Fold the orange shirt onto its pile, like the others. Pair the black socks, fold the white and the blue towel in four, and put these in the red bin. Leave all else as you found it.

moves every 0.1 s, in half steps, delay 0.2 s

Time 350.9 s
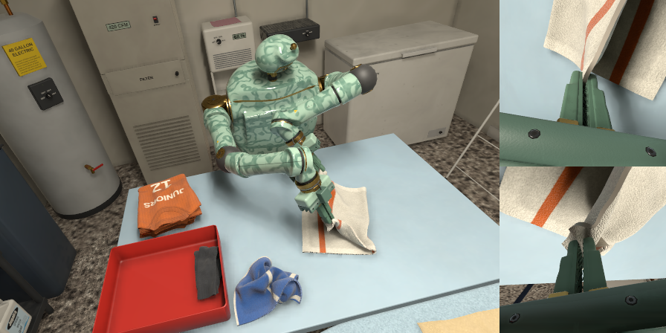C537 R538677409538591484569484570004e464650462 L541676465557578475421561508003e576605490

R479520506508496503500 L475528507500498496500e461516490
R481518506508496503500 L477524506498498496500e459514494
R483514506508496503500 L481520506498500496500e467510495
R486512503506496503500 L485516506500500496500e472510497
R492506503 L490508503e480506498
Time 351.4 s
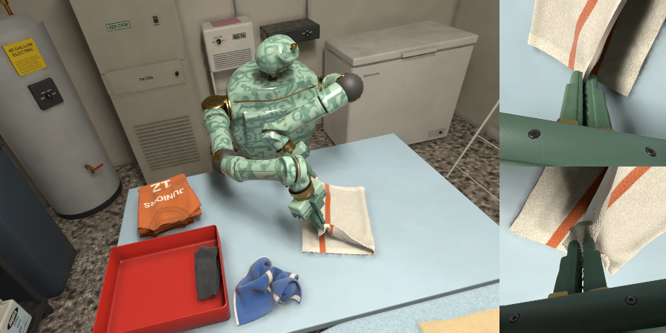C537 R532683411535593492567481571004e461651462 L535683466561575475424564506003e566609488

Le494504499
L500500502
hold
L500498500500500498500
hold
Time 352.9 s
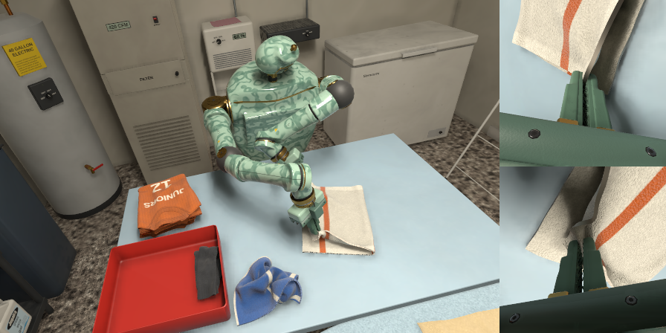C537 R529690410521598497573486567004e466649462 L531689467563574475425566506003e559614486

R498510502 L498506500
hold
hold
hold
L500498502
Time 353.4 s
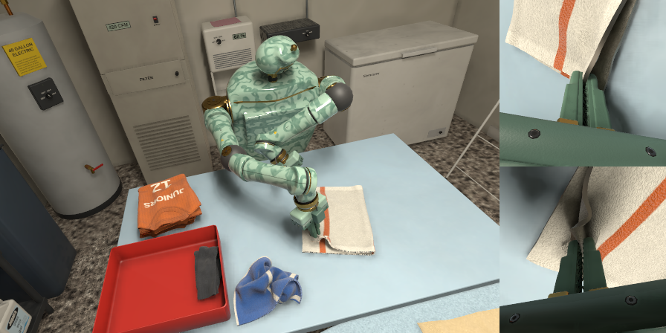C537 R529692411517598497575489565004e469649463 L530691466562574475425566506003e559615486

R500500500500500500511 L500498502500500500509
hold
R502498502500500500516 L498496502500500500513
hold
R500498502500500500515 L498494504
L494486505
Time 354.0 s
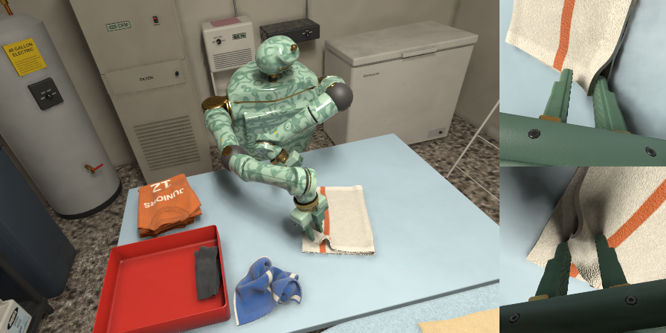C537 R529693411517598498575489565031e469649463 L530690467562574475425565506024e559615486

R500496502 L485478508
R500480502 L477468510e483480510
R500462502 L471462513500498500503e477476510
R500452502 L471462513e475476515
R500454502 L475470511e479480512
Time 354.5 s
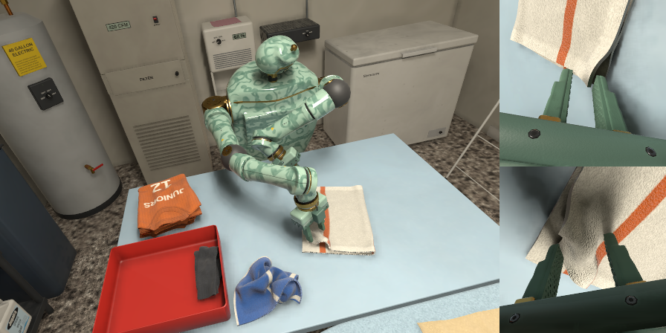C537 R529690410517599498575488565046e469646463 L527685468562574475425565506026e555610488

R500468500 L486482505e489488507
hold
hold
hold
hold
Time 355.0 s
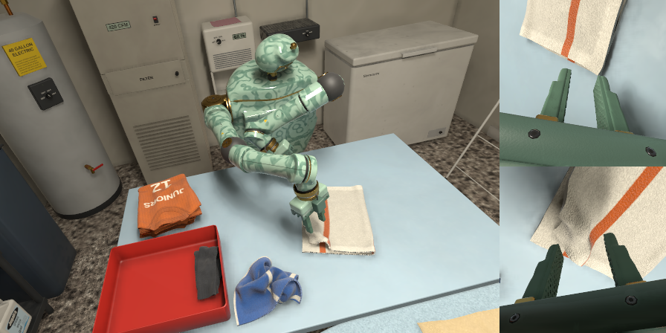C537 R529682411517599498575489565046e470642463 L522680470562574476424565506027e553607490

hold
R500496502 L500498502
hold
hold
hold
R498496504498494502500 L512494499506510503503
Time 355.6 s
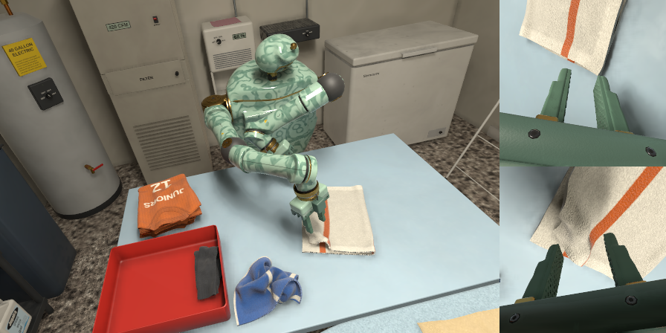C537 R529682411517599498575489565046e470642463 L522680470562574476424565506027e553607490

R497494508498488502503 L528490495513522507506
R499490510498486504500 L540486496517526508500
R497490510498486504500 L546484495517526508503
R497490512498486504500 L550482493517524508500e594516496
R496490515498486504503 L551482491517524508503e595522500
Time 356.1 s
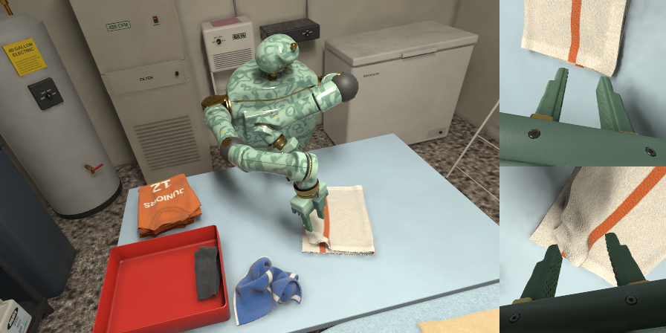C537 R529681412515599498569491572049e469641463 L530677469554580474423559526036e568608488

R497488514498486504500 L555482490519526508500e597526506
R497488514498486504500 L553482490517526508503e592530510
R496490515498486504500 L551484489517524508500
R496492517498486504503 L547486485517524508503
R496494517498486504500 L540488482519524508500
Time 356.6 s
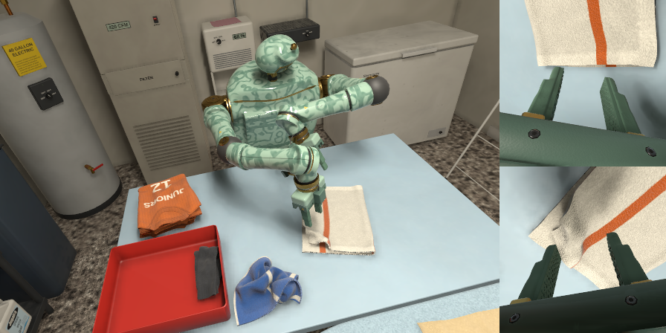C537 R528679416511599498560495580052e467640462 L544673466540589477428546551042e593616490

R498496516500486504500 L532492481517526506503
R498498518500484504500 L528498475515530506500
R498498520500484504503 L523502471513532507503
R500500520500484504500 L522504463513534507500
R502504522500484504500 L522504457513536509503e521544506
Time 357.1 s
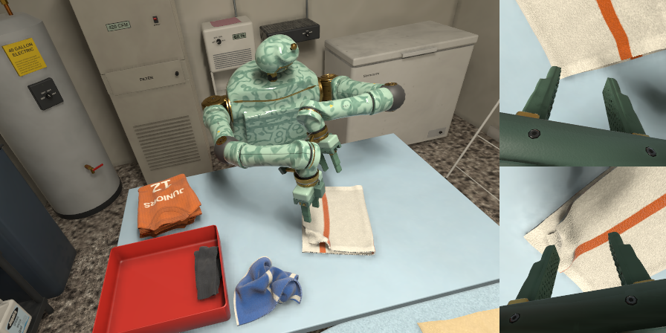C537 R527678420508600499548497588058e465639462 L553672460528594482441532574051e605626493

R503506524500484504500 L523508451513538509500
R505506526500486502503 L523508449511536507503
R505508526500486502500 L521510448511536507500
R505510526500484504500 L519512448511536507503
R505510526500484504500 L519516448513538509500
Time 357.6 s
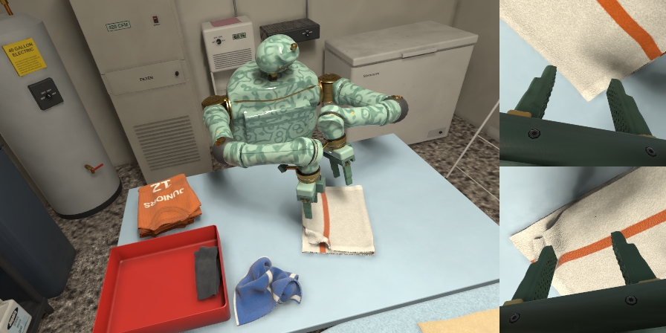C537 R528680426505600499536499593061e463640461 L559674447515598486467518593057e609639494

R506510523500484504503 L517516452513536507503e483530492
R506510519498484504500 L513516456511536507500e479524490
R504512518498486504500 L510516461511536507503
R503512514500484502500 L507518467511536509500
R503514510500486502500 L505520475511534507500e479510490
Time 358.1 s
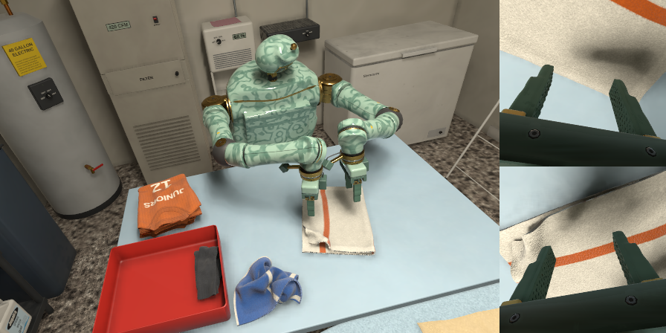C537 R529683432501600499522500598064e463641461 L564679434504600495499505600066e604647491

R503518508500490502500 L502524482506522503500e485508494
R503522508500496502503 L501526488
R501526506500500500500 L497534490498502500500
R500528504 L497538492
R500526502 L497534494
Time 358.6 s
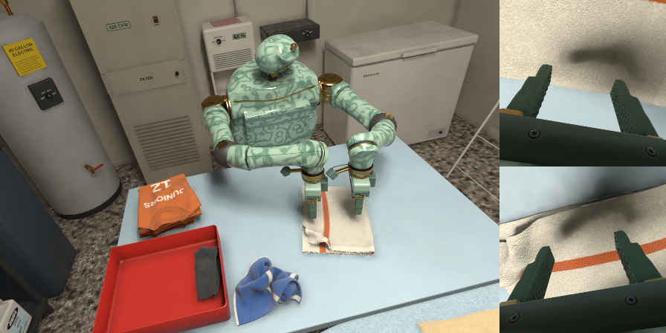C537 R530689433500600500515500599067e464644462 L564687430500600500515500599066e599652490

R500522502 L498528496
R500512502 L498514498
R500504502 L498504500
L500498502500500500500
hold
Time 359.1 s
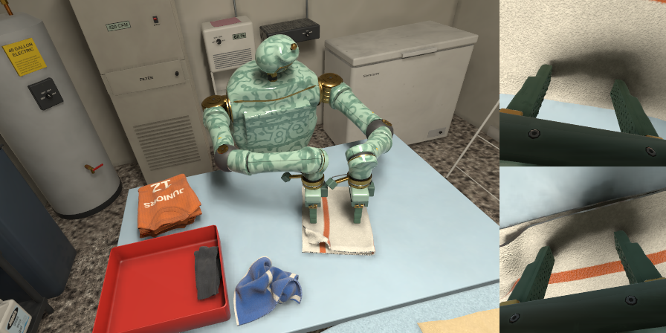C537 R530693434501600500515500599067e464647462 L564693428500600500515500599066e598656490

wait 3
R500502500 L500502500
R500506500 L500506500
R500508502 L498508500
R498506502 L498506502
R498504502 L498506502
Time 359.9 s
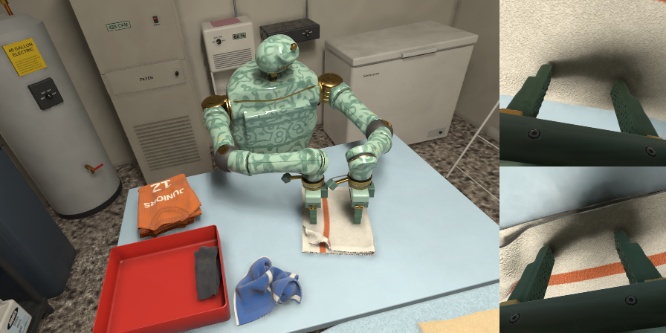C537 R530695434501600500515500599067e464648462 L564694428500600500515500599066e598657490

R500504500500500500497 L500506502
R500506500500500500496 L500506502
R500506502 L500504502
R500504502500500500503
L500502500
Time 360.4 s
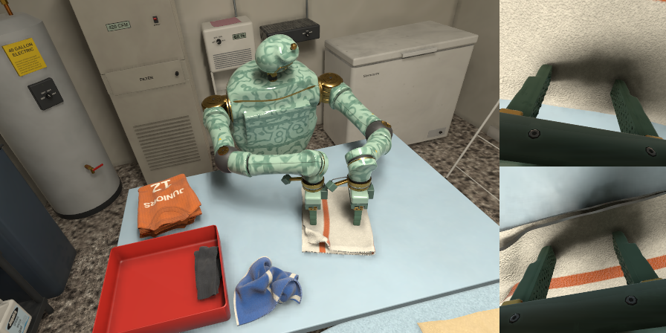C537 R530696434501600500515500599063e464649462 L564695429500600500515500599065e598658490

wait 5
R500504500 L500504500
L500506500
R500506500
hold
hold
hold
hold
R500506500500500500490 L500506502500500500490
hold
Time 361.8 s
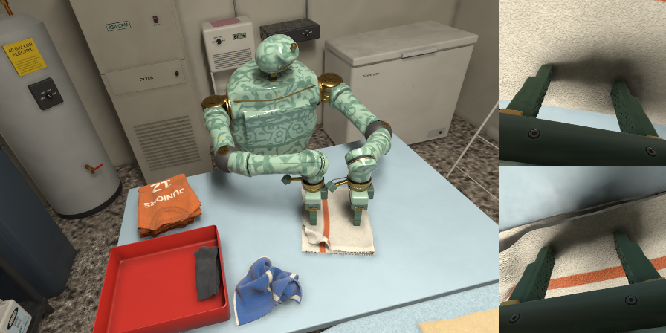C537 R530696434501600500515500599066e464649462 L564696429500600500515500599065e598658490

hold
R500504500500500500497 L500506500
hold
R500506500
hold
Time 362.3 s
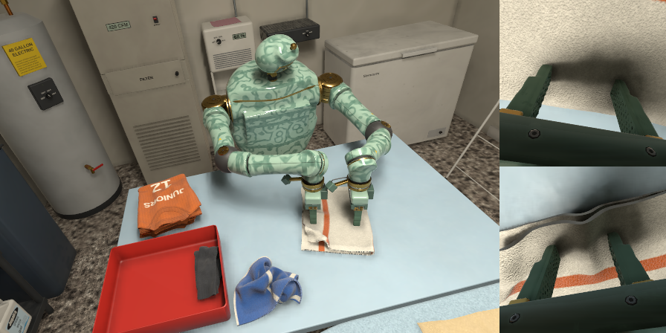C537 R530696434501600500515500599054e464649462 L564696429500600500515500599061e598658490

hold
R500506500500500500490 L500506500500500500490
hold
L500508500500500500497
hold
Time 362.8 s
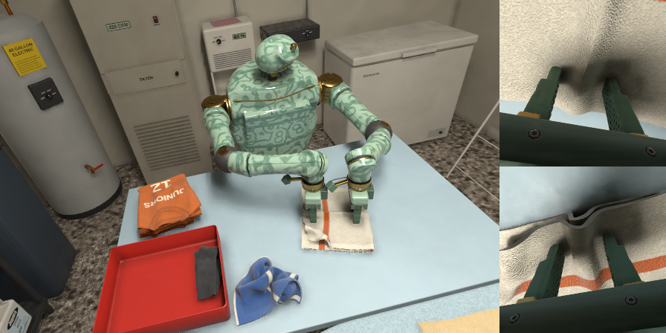C537 R530696434501600500515500599044e464649462 L564696429500600500515500599046e597658490

R500506500500500500490 L500506500500500500490
hold
hold
R498508500
R498508500500500502490 L500506500500500500490
R500506500
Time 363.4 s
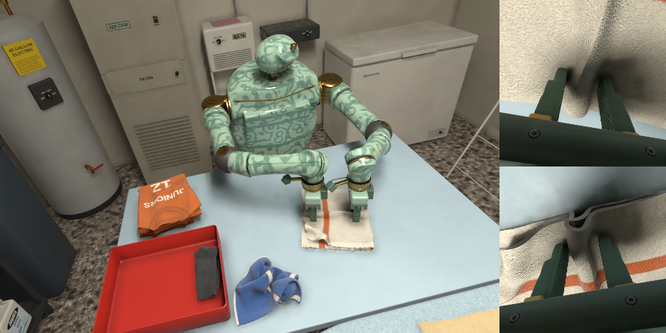C537 R530696434501600500515500599035e463649462 L564696429500600500515500599034e597658490

hold
hold
R500506500500500500490 L500508500500500500490
R500506500500500500490
R498508500500500500497 L500506502
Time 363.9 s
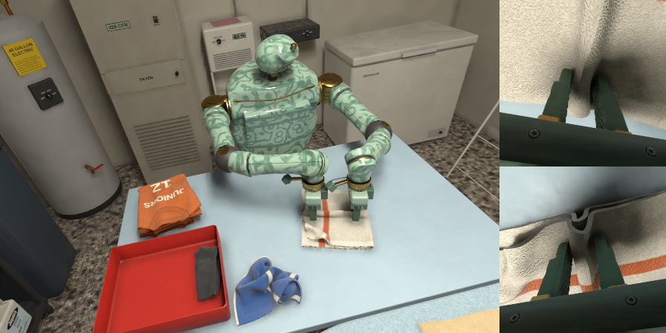C537 R530696434500600499515501599017e464649462 L564696429500600500516500599016e598658490

hold
hold
L500508500
R500506500502500500492 L500508500502500502492
R500506500502500500492 L500506500502500500492
R500508500500500500494 L500508500500500500494
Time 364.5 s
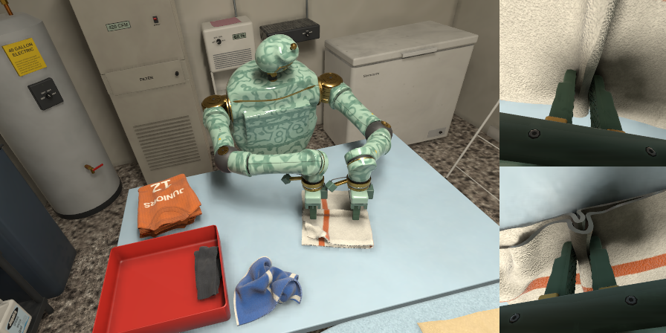C537 R530696434501600499515501599012e464649462 L564696429500600499515501599016e598658490

R498508500500500500494 L500508502500500500494
R498506500500500500495 L502508502502500500495
R500506500502500502495 L502508502502500500495
R500508500502500502495 L502506502502500500495
hold
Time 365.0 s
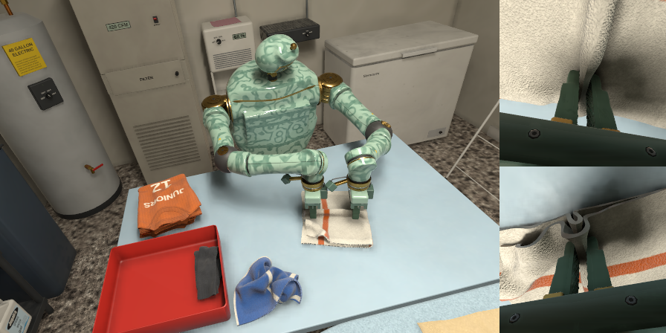C537 R530695434501600499515501599010e464649462 L564695428500600500516501599010e598658490

hold
R498498500 L500498502
R498488500 L500488502
R500476500e498474498 L502478502
R500466502e498466498 L500468502
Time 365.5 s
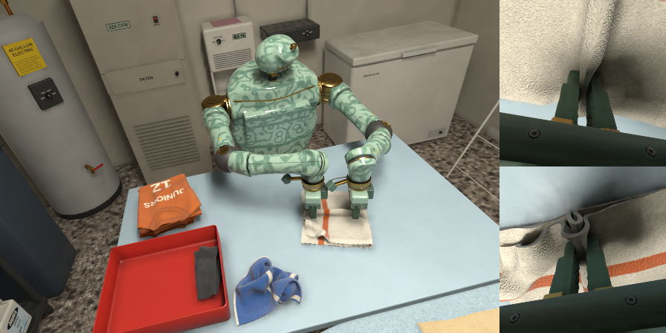C537 R530695434500600500515500599010e464648462 L564695429500600500515500599009e598657490

R498462502498498500500 L500462502
R498462500 L498462500
R500460500 L500460500
R500456502 L500458500
R500458502 L500458502
